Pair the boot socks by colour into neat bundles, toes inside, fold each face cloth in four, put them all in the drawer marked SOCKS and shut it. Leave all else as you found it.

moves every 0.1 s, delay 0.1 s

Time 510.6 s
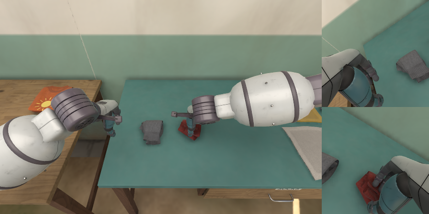C546 R534653360499600491517509598039t522530653i530591654m506586654e630544308 L453628345500600500500500400036t521470653i530414654m506414654e362614260 E500546

R499501497i500497501
Ri500497500
Ri500496500
hold
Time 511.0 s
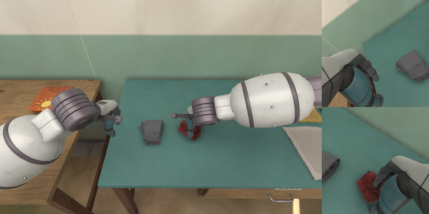C546 R534653359499600491517509598037t522530653i530588654m506586654e630544307 L453628345500600500500500400036t521470653i530414654m506414654e361614260 E500546

Ri500497500
hold
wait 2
R499499494
R497498488i500499501
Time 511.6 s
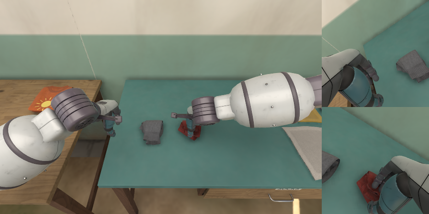C546 R534653359499600491517509598036t522530653i530585654m506586654e630544307 L453628345500600500500500400036t521470653i530414654m506414654e362614260 E500546

R497496483e501497499
R499492481i500500501e503494497
R503484483i500501499e507491493
R508479486i500501499e512488489
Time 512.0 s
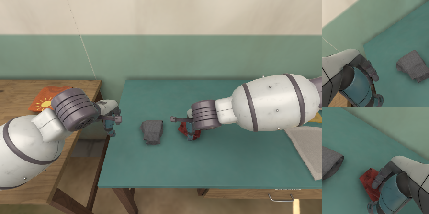C546 R533650352499600491517509598035t521530653i530585655m506586654e632542305 L453628345500600500500500400036t521470653i530414654m506414654e362614259 E500546

R511475491
R514475494
R514479497500499500500
R515484498501498500500
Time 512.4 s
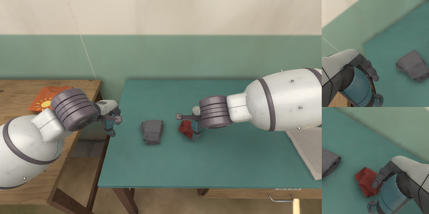C546 R538640348499600491517509598036t521530653i530586654m506586654e639537299 L453628345500600500500500400036t521470653i530414654m506414654e361614260 E500546

R517486500502497500500e515489482
R518485501502497500500e516490480
R520486500501497499500e518493478
R522487501501497499500e519495476
